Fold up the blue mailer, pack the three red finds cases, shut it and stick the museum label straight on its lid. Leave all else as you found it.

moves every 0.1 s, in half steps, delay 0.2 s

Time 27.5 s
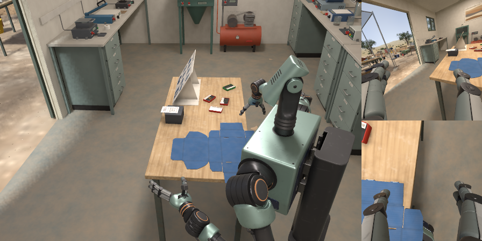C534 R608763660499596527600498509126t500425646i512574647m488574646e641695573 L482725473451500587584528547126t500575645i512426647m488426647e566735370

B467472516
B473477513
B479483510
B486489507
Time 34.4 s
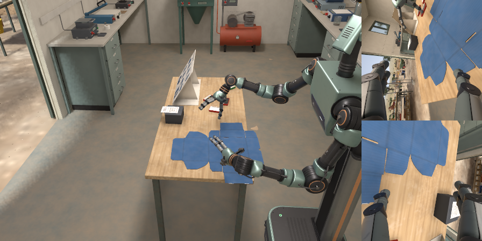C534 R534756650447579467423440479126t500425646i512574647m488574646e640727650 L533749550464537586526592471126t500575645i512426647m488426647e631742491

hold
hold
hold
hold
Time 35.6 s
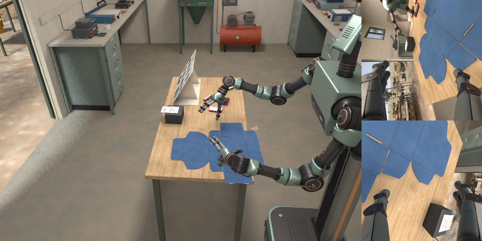C534 R533755647448578465427438470126t500425646i512574647m488574646e639727650 L532749550465539585523592467126t500575645i512426647m488426647e630742491

R489496468510466510500 L491502505489510509500
R497498487 L498500501494504502500
hold
hold
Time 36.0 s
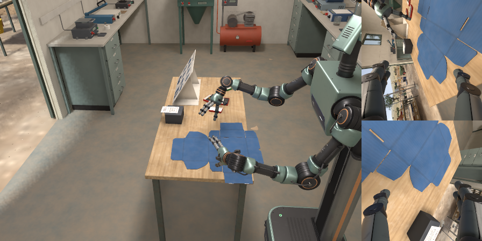C534 R531755641452578459441437450126t500425646i512574647m488574646e635727646 L530751551469544584515590459126t500575645i512426647m488426647e626740493

hold
hold
R502502499 L500504497
R502514499e497516500 L502514499e497516500
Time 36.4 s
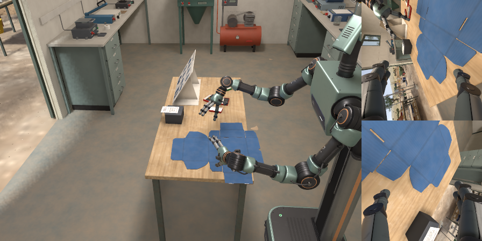C534 R531755641452578459441437450126t500425646i512574647m488574646e635727646 L531750551469544584515590458126t500575645i512426647m488426647e626740493

R502526499e496530498 L502526499e497530500
R502526499e496530498 L502526499e497530500
R502510499e497514500 L502512499e497514500
hold
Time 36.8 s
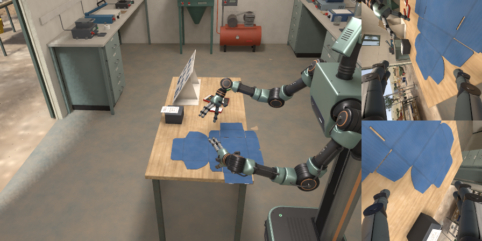C534 R531759641452578459441437450126t500425646i512574647m488574646e635732646 L531755551469544584515590458126t500575645i512426647m488426647e626745493

hold
hold
hold
hold
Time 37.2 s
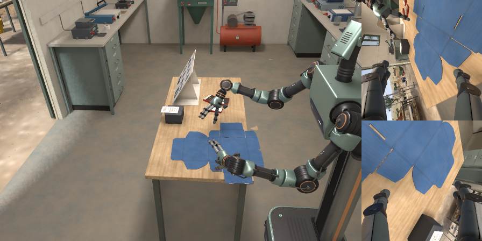C534 R531760641452578459441437450126t500425646i512574647m488574646e635732646 L531756551469544584515590458126t500575645i512426647m488426647e626746493

hold
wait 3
L503496500
hold
hold
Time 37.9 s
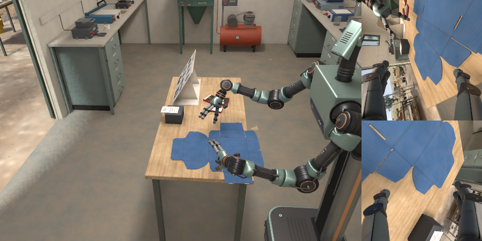C534 R531760641452578459441437450126t500425646i512574647m488574646e635732646 L531756551469544584515590459126t500575645i512426647m488426647e626746493

hold
R511516494 L509516498
R518532493 L517534499503500500500
R518532493501500502500 L516532500
R511524494 L511524501
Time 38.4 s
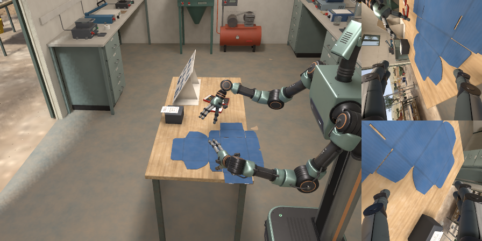C534 R532763640452578459441437450126t500425646i512574647m488574646e637734646 L532758551469544584516590459126t500575645i512426647m488426647e629747493

R506520495 L508520501
R505520496 L506522501
R503512497
R503506497
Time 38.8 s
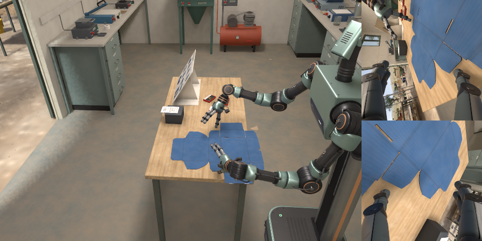C534 R534769640451577459441437450126t500425646i512574647m488574646e639736645 L534765552469543585515590460126t500575646i512426647m488426647e631748493

L500502500
Lt500502499
R503504497 L503502500
R509504492 L508500504t500503499
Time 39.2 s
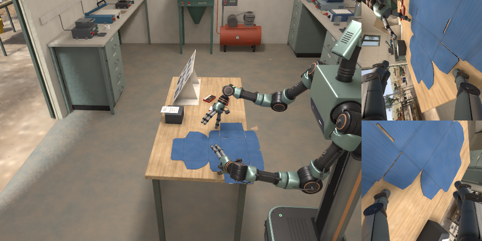C534 R534769640452578460441437449126t500425646i512574647m488574646e639736645 L534765552469543584515590459126t500573646i512426647m488426647e631748493

R515504487 L516500507
R520504486 L520500509t500504498
R521504488t500498499 L520500509
R524504491 L521500506500502500500t500505498
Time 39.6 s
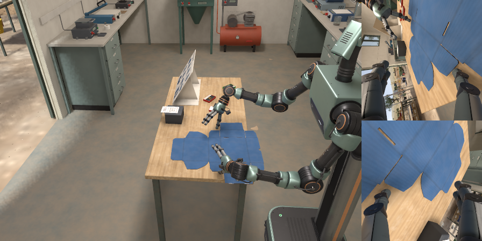C534 R537769637452578460441437449126t500427646i512574647m488574646e642737645 L537765553469543584515590459126t500573646i512426647m488426647e633748494

R528504490499502498500t500497498 L521500501499502498500
R527502476497504500500t500496498 L516502484495500497500t500505498
R523502458t500495498 L512504467491498495500t500505498
R519502448498504501500 L507504458488496495500
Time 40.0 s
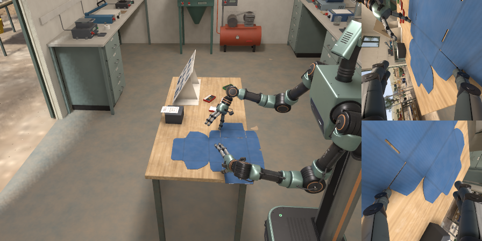C534 R541769635451578460440437450126t500426646i512574647m488574646e647739645 L540765553469545584515589457126t500574646i512426647m488426647e636749494

R518504444 L503504453488496495500
R514504445496504501500 L501506450492498496500t500506497
R508504444 L498506450496498498500
R504506442 L495508447496500498500t500507497
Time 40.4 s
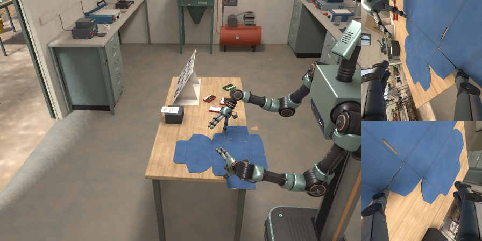C534 R545769624450578462440437451126t500423645i512574647m488574646e650744638 L541766544469553579519585451126t500573646i512426647m488426647e636749487

R504506439t500501500 L497506446t500505498
R506506441t500502501 L495502447497500500500t500499501
R508506447496504501500 L497502453t500496502
R514504470t500502501 L506500472497498500500
